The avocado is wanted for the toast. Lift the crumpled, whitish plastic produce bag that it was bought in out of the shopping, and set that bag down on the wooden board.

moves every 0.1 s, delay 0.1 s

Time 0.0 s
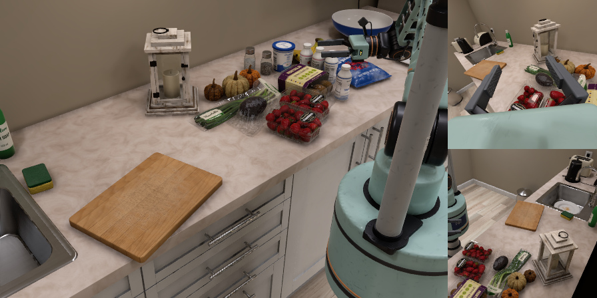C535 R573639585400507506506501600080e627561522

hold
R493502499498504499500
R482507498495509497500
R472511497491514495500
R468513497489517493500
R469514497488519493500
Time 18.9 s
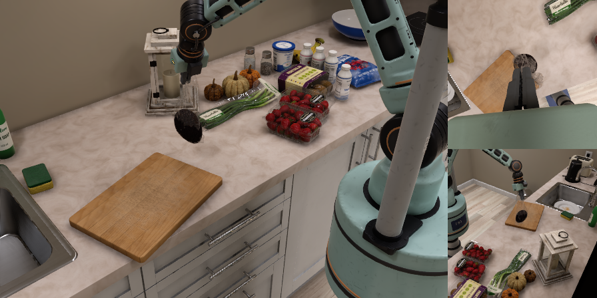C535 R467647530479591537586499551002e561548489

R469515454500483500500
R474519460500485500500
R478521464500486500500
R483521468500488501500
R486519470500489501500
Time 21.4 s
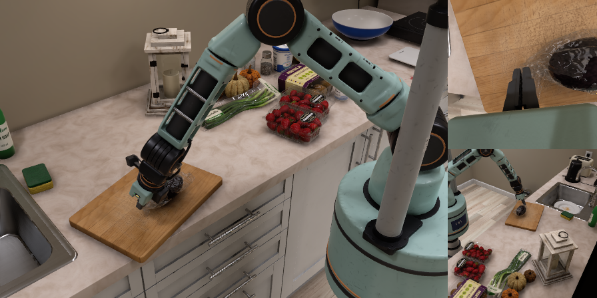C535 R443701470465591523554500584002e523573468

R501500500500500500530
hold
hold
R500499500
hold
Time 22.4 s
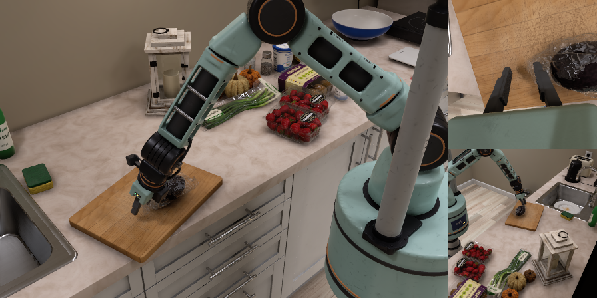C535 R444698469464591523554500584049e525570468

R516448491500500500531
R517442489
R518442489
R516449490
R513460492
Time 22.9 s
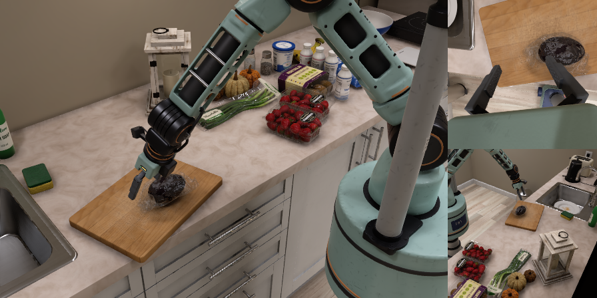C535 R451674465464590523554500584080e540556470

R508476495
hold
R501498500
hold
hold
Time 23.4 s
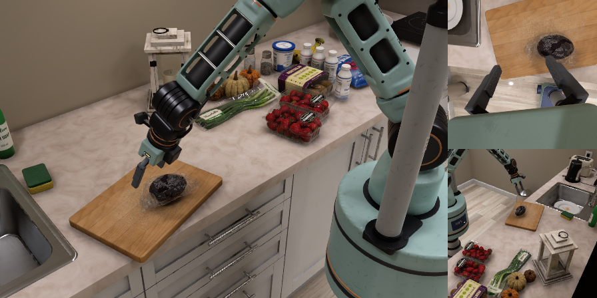C535 R453668464464591523554500584080e544553470

hold
hold
hold
hold
hold
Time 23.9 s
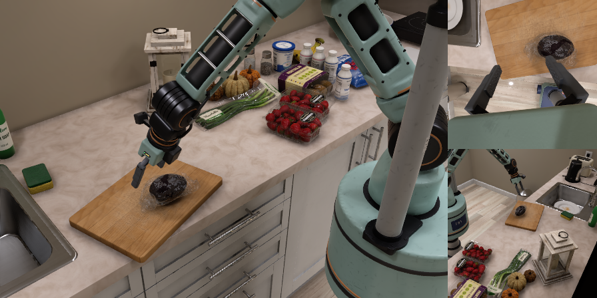C535 R453668464464591523554500584080e544553470

hold
hold
hold
hold
hold
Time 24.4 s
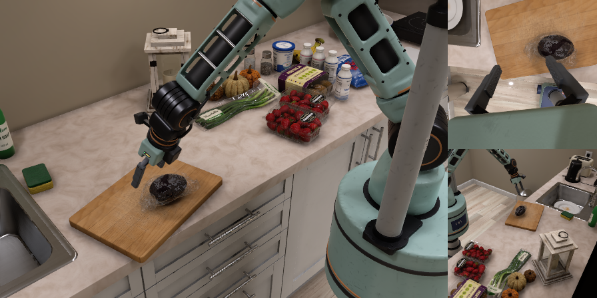C535 R453668464464591523554500584080e544553470

hold
hold
hold
hold
hold
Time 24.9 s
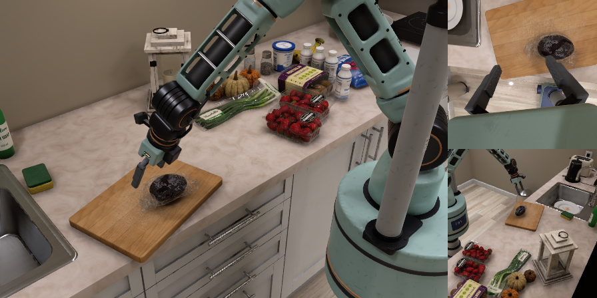C535 R453668464464591523554500584080e544553470

done
